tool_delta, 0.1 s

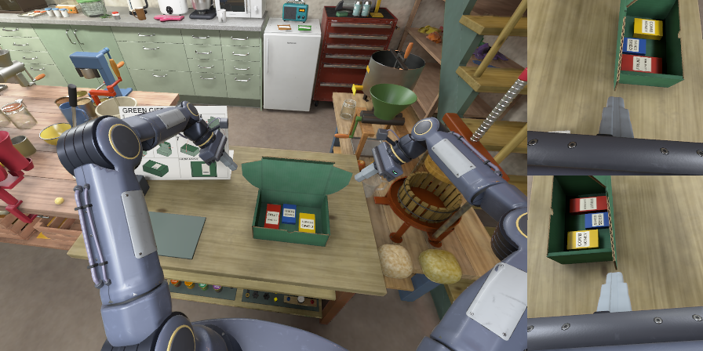R 309 553 513, -57 82 7, 12 0 99, 0. L -102 553 566, 56 82 -7, -12 0 -99, 0. Base. Head 11 47. Camera 741, 0 73 69, 100 0 0

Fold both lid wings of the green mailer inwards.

R504500503500500501500 L504500504499501501500
